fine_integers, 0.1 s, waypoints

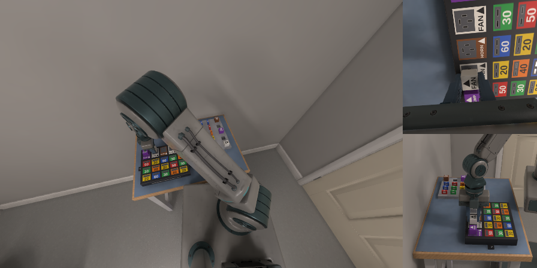R 374 392 70, 0 0 -100, -98 -19 0, 27. Camera -3 147 710, 59 -3 -81, -5 -100 0
37417,39173,6954,-24232,19941,-14,2669

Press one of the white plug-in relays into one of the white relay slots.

37439,39194,5650,-24313,19800,13,0
